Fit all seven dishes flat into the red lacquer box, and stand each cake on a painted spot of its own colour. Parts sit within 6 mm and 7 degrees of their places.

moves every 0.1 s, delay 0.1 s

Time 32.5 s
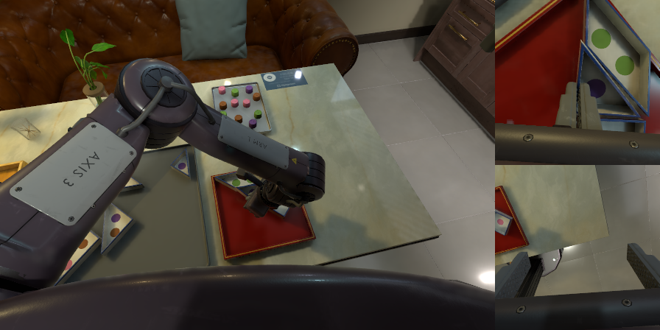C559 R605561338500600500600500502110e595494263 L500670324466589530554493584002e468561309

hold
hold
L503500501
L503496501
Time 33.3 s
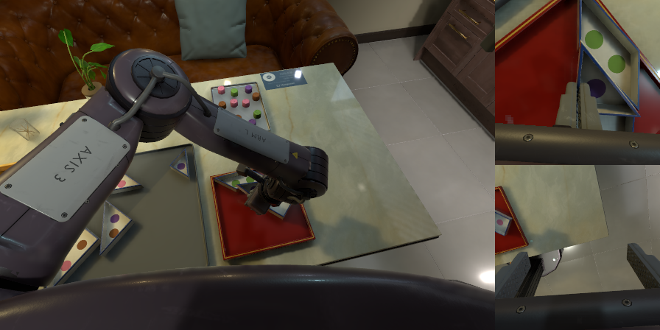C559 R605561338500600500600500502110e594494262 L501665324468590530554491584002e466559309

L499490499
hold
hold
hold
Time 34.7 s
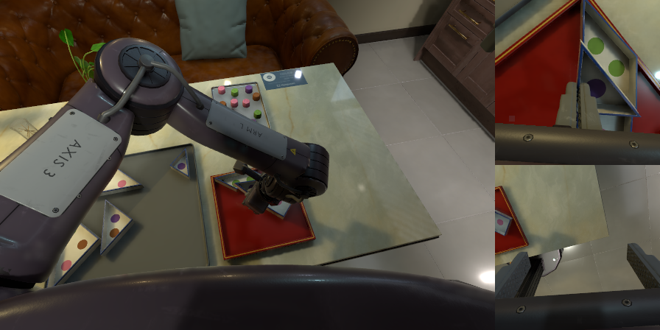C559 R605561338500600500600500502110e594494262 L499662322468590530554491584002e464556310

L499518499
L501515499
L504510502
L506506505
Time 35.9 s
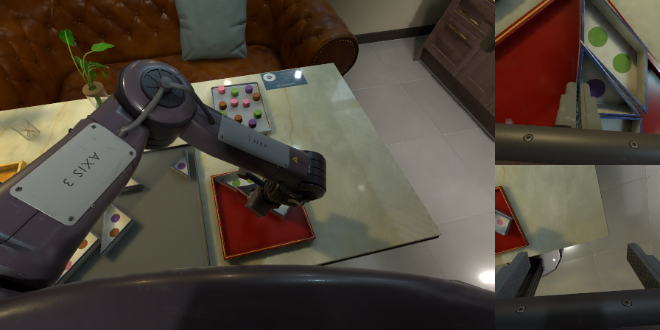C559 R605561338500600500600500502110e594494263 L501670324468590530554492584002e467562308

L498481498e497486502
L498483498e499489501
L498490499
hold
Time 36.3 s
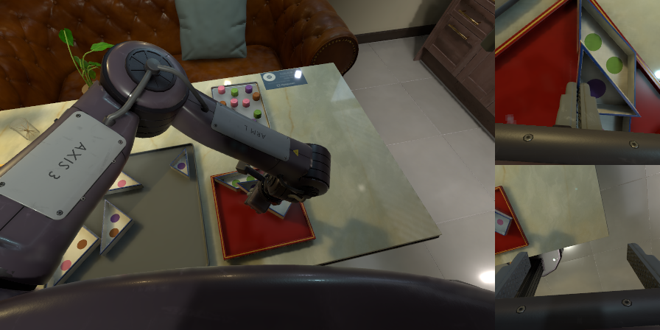C559 R605560338500600500600500502110e594494262 L501662324468590530554491584002e466556309

hold
hold
L496499495498500498500
L493500492497500497500
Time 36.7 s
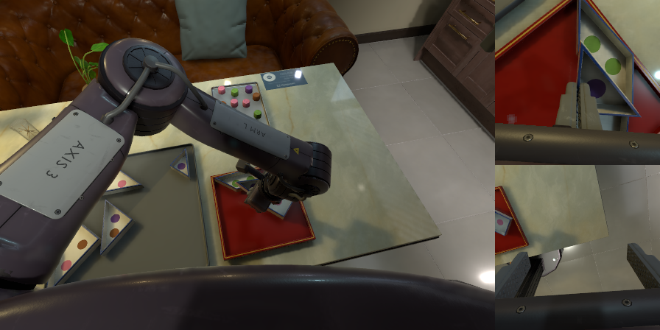C559 R605561338500600500600500502110e594494262 L501662324468590530554491584002e465556309

L494508494498500498500
L497517498
L499518499
L501515500
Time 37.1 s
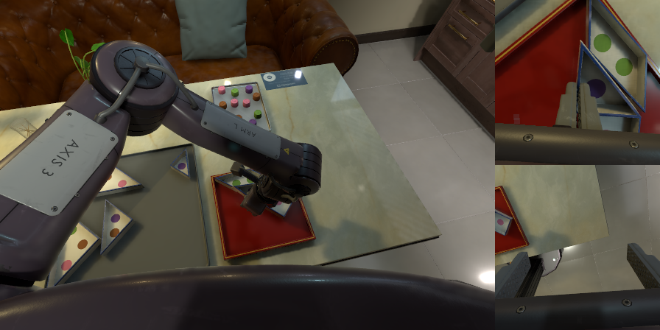C559 R605561338500600500600500502110e594494262 L499666322470592527553493584002e463558310

L504510503
L506505505
L504502503
hold
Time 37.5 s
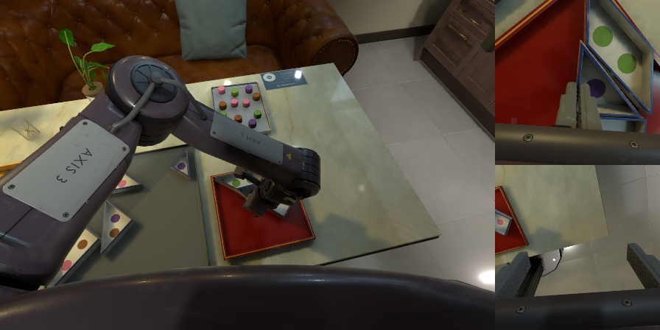C559 R605561338500600500600500502110e594494262 L500670323469591527554493584002e465561309

hold
hold
L501501501
L501500501
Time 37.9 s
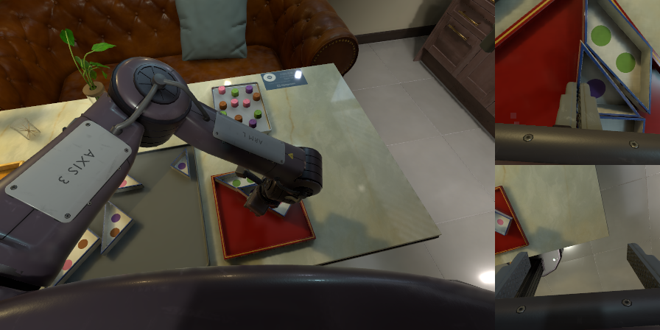C559 R605561339500600500600500502110e594494263 L501670323469591526554494584002e465561309

L502499501
L502499502
L500501501
L499502500
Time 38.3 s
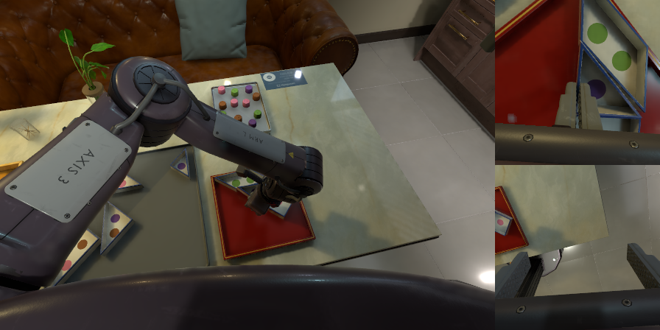C559 R605561338500600500600500502110e594494262 L502670324470591527554493584002e465561309

hold
hold
hold
L499502500500500500512
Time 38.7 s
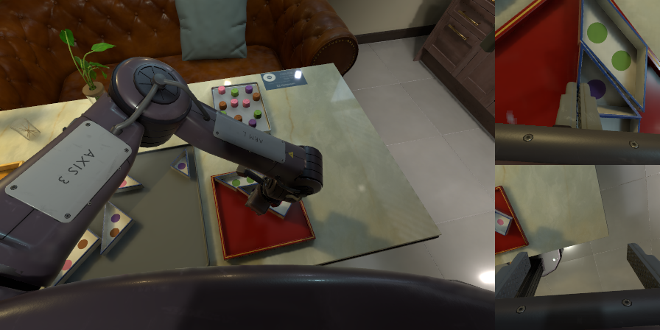C559 R605561338500600500600500502110e594494263 L502670324470592527554493584002e465561309

hold
hold
hold
hold
hold
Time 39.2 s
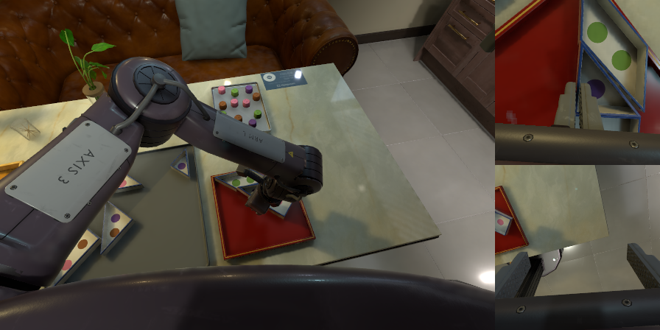C559 R605561338500600500600500502110e594494263 L502671324470592527554493584011e465561309

hold
L499499498
hold
hold
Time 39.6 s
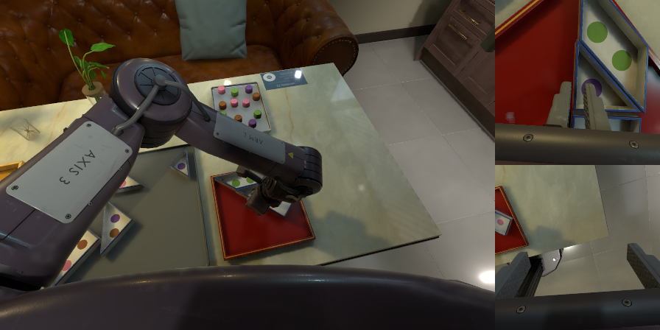C559 R605561338500600500600500502110e594494262 L502671324470592527554493584014e465562309

hold
hold
L501496497493500491500
L503492495485500483500
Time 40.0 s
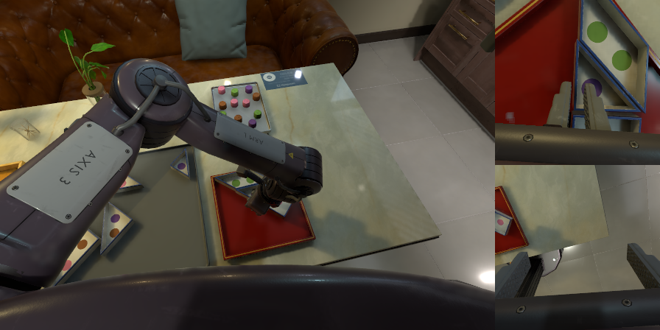C559 R605561338500600500600500502110e594494262 L502671324472593525554493584014e465562309

L503489495482500480500
L501488494483500481500
L488482493489501488500e456487502
L471478490496503495500
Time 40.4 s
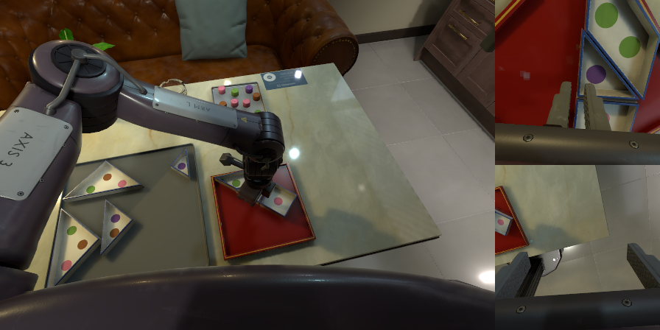C559 R605561338500600500600500502110e595494262 L503666322498600501552500585014e444558313

L454483487500505499500
L442492484500507500500
L437497483500509500500e448488485
L437499484500511500500e449490480
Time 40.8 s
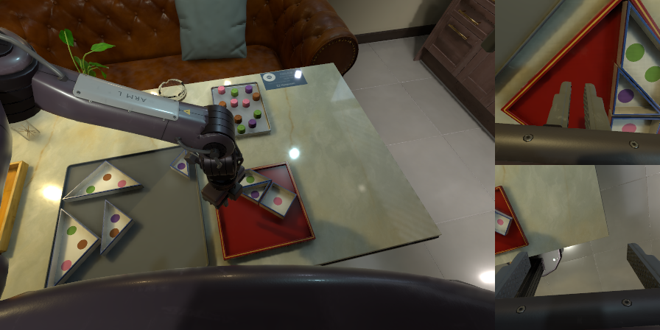C559 R605561338500600500600500502110e594494262 L481660316500600500560500580014e422551311

L437500484500512500500e441500471
L437500483500512500500e437510461
L437500483500512501500e441511454
L437500483500512501500e446511447
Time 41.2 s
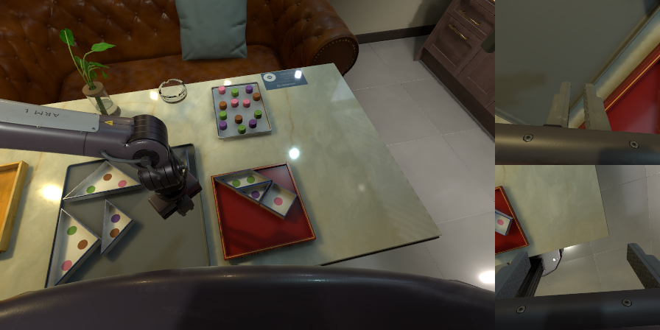C559 R606561338500600500600500502110e595494262 L454660309501600501574499568014e396550297

L437500483499512500500e451510438
L437500484500512500500e459509432
L436500484500512501500e469507432
L437500483500512501500
